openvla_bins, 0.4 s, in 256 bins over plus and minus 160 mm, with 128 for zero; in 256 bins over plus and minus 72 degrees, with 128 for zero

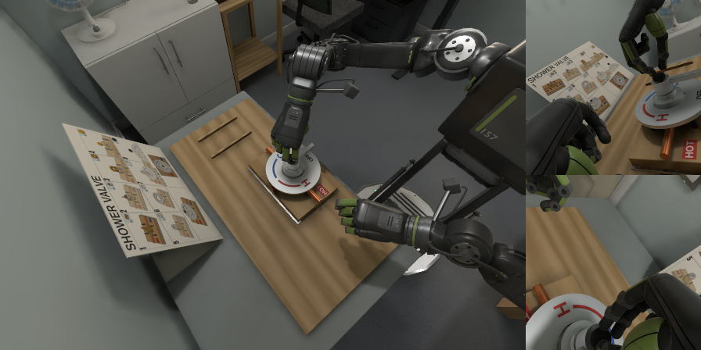R 83 -58 651, 6 46 88, -41 82 -40, 8, tips 16 35 124, 24 58 125, 6 57 125, -10 41 66, -22 39 60. L 204 90 584, -26 15 95, 90 39 19, 21, tips 17 -21 106, 17 -72 107, 6 -43 74, -10 -40 66, -22 -39 59. Camera 720, -7 -46 -88

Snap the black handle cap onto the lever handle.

129 129 129 128 128 128 0 127 132 128 128 125 128 128 125 128 128 128 128 128 128 128 128 128 128 128 128 128 57 128 128 128 128 128 128 128 128 128 128 128 128 128 128 128
